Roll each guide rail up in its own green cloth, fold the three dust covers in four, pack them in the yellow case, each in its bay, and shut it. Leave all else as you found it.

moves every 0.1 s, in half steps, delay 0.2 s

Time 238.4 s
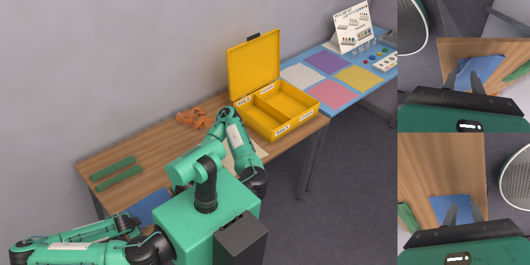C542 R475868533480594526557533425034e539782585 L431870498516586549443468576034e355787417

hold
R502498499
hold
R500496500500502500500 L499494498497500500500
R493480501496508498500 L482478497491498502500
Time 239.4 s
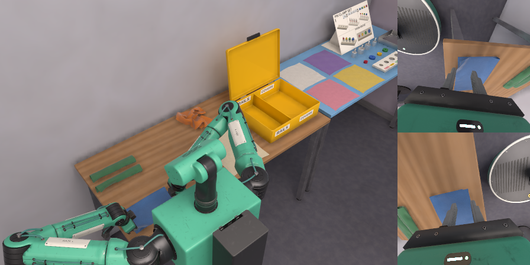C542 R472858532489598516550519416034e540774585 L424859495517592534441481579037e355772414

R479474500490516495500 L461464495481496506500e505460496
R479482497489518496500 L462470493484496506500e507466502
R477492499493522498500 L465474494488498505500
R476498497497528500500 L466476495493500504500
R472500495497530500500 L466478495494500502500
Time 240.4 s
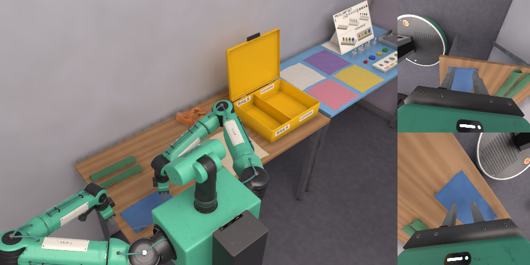C542 R458851531497600506507506400034e529773583 L402844493509599514440494580043e357761406

R468500491497530500500 L469484495495500504500
R467500489497532500500 L470482497497500503503
R467500487498530501500 L472484495497500503500
R467500487498530501500 L472484495494498502500e502490496
R464502486498530501500 L473486494494498502500e503488500
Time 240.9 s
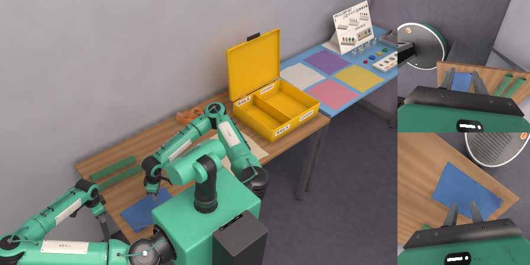C542 R448852529499600505477504403031e520775580 L393840492506599510440495580046e357760402

R463502485498530501500 L475486496495500504500
R461502483498530501500 L475488496495500504500
R463502482498530501500e464508484 L475490496495500504503
R462504481496530501500e462508481 L476490494495500504500
R459504480496530501500e464508481 L479490494495500504500
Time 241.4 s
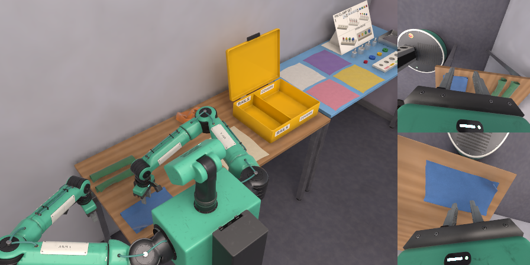C542 R437852524500600503450503413031e509777575 L385836490504600506440498580046e358759400

R459504480498530501500 L479492494495500504500e501496502
R459504478498530501500 L479492494494500502500e500494506
R456504475498530501500 L480494496494500502500e498494504
R460508476498528501500 L485498495495500504500
R475502487498518501500 L492496497
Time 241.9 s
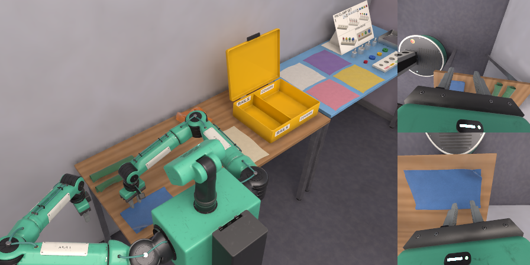C542 R425854519500600501427501432031e498779569 L378835489501600501440500580049e358758400

hold
R504498499
L503498500
R500504497
R498530486502500499500
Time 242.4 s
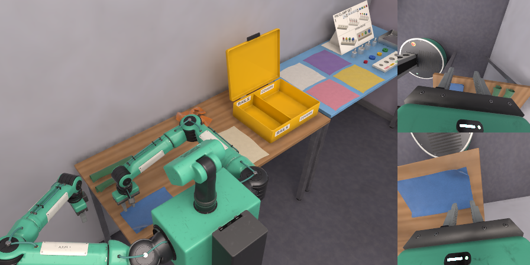C542 R420855516500600500420500440031e495780567 L376835488500600499440500580049e358758400

R496556474505500496500
R497560476506498495500
R498550483505498496500
R501538492
R503530497
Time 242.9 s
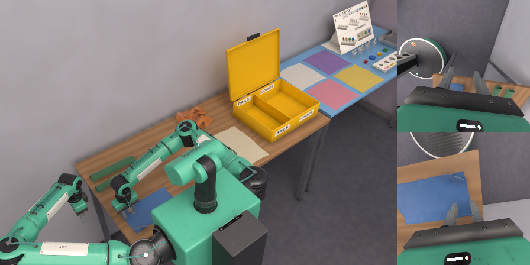C542 R419866512503600503420505440031e489787562 L376835488500600499440500580049e358758400

R503522500
R504520499
R502514499
R502508499
hold
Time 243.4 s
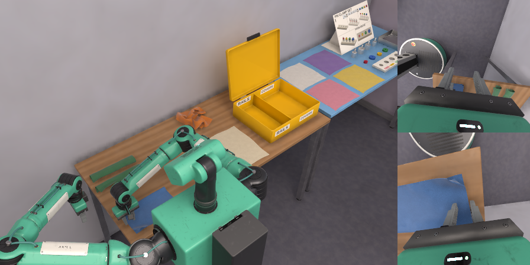C542 R419874511504600503420505440031e488792561 L376835488500600499440500580049e358758400

hold
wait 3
R503496500
hold
hold
hold
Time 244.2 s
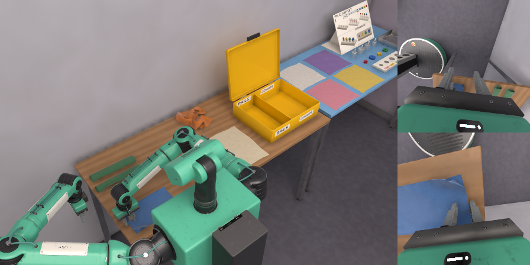C542 R419875511504600503420505440031e488792561 L376835488500600499440500580049e358758400

R503500500
R503502500
R503504500
R503504500
R502504499
R502504499
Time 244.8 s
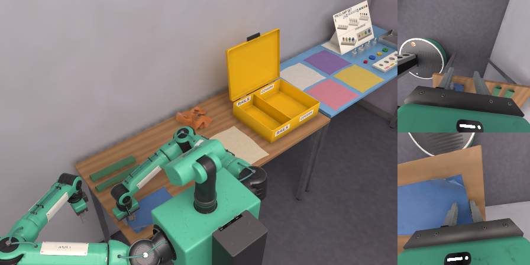C542 R419876511504600503420505440031e488793561 L376835488500600499440500580049e358758400

R503504500
R503506500
R504504502500500500494
hold
R507504502500500500493
R508504503
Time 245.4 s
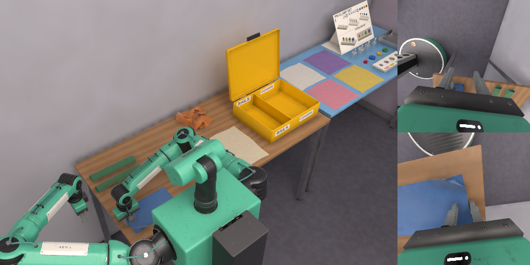C542 R419876511504600503420505440025e489793561 L376835488500600499440500580049e358758400

R507504505500500500496
R507504505
R508504503500500500495
R508504503
R508504503500500500497
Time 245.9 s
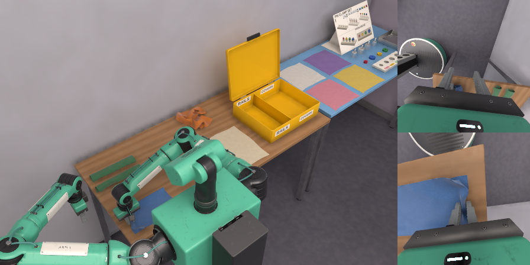C542 R420876512504600503420505440010e489793562 L376835488500600499440500580049e358758400

hold
R507504505
R507504505
R508504503
hold
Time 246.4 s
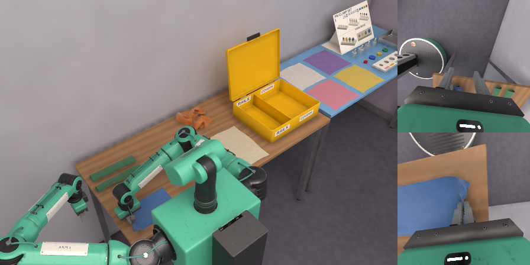C542 R421876513504600503420505440004e490793563 L376835488500600499440500580049e358758400

hold
R504504502
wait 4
R510488505497502505500
R515470511492502509500
R516462512491500514500
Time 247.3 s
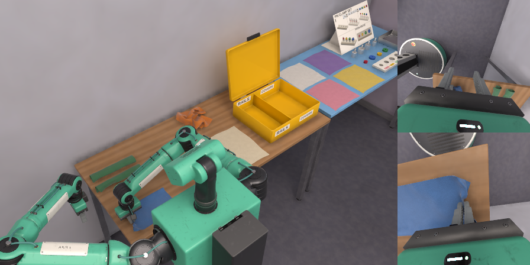C542 R422875513502600502420503440004e492792564 L376835488500600499440500580049e358758400

R516464510491500514500
R518466511492500509500
R518470511492500509500
R519472510492500509500
R521472511494500508500
